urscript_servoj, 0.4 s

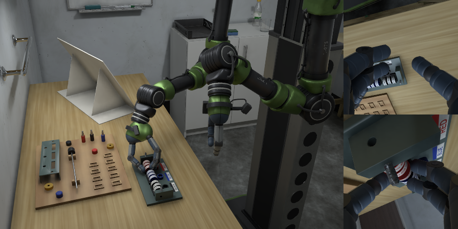R joints -22 0 90 7 -48 -120, 498 56 35, 1 70 -71, -90 31 30, 17, tips 0 -18 146, 12 19 147, -12 14 145. L joints -10 -13 137 -40 -107 -123, 362 240 190, 0 0 -100, 42 91 0, 25, tips 0 22 145, 12 -20 146, -12 -21 147. Torso joints 666. Base. Camera 796 926 710, -36 -81 -47, -92 40 1
servoj([-0.3861, -0.0030, 1.5760, 0.1211, -0.8401, -2.1017]) # right
rq_move(220) # right
set_thumb([0.000, -0.018, 0.146]) # right
set_index([0.012, 0.019, 0.147]) # right
set_middle([-0.012, 0.014, 0.145]) # right
servoj([-0.1779, -0.2356, 2.3980, -0.7045, -1.8640, -2.1450]) # left
rq_move(205) # left
set_thumb([0.000, 0.022, 0.145]) # left
set_index([0.012, -0.020, 0.146]) # left
set_middle([-0.012, -0.021, 0.147]) # left
set_torso([0.666])
set_base([0.000, 0.000, 0.0000])

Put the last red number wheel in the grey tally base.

rq_move(209) # right
set_thumb([0.000, -0.020, 0.146]) # right
set_index([0.012, 0.021, 0.146]) # right
set_middle([-0.012, 0.018, 0.146]) # right
rq_move(204) # left
set_thumb([0.000, 0.021, 0.145]) # left
set_middle([-0.012, -0.020, 0.146]) # left
